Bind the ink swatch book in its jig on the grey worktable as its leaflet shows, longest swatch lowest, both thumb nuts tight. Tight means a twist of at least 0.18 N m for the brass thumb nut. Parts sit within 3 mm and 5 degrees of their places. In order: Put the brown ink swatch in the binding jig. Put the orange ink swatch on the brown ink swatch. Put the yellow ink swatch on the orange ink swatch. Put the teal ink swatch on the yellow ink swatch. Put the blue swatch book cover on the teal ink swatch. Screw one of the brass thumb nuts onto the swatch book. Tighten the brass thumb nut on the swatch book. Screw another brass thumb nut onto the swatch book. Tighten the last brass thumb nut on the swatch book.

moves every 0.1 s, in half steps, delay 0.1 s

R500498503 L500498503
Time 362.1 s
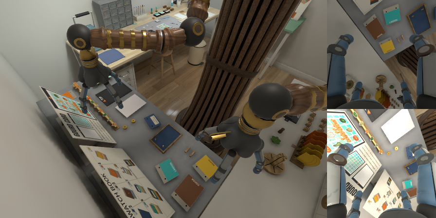C551 R433638381500600500584500445195t500390679i609500679m500609679r391500679e532575414 L561634310500600500416500555196t500610679i610500679m500390679r390500679e661571342

R508500496500508500500t500506500i494500500m500494500r506500500 L506492499
R518502486500522500500t500512500i489500500m500489500r511500500 L515484493
R535504469500544500500i489500500m500489500r511500500 L528472486
R554508450500566500500t500509500i489500500m500489500r511500500e538476468 L542458476
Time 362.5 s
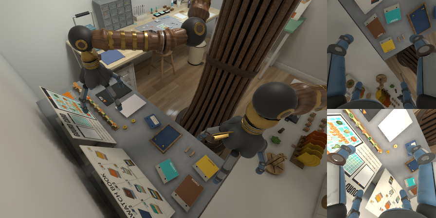C551 R435639379500600500576500435183t500399679i601500679m500601679r399500679e533574413 L563632309500600500416500555196t500610679i610500679m500390679r390500679e662571342

R564508440500578500500t500506500i489500500m500489500r511500500e546468461 L550448469
R565508438500582500500t500505500i489500500m500489500r511500500e543468465 L554444467
R564510440500582500500t500505500i489500500m500489500r511500500e541468468 L551446468
R561510440500580500500t500507500i489500500m500489500r511500500e538466468 L546450471e531462475
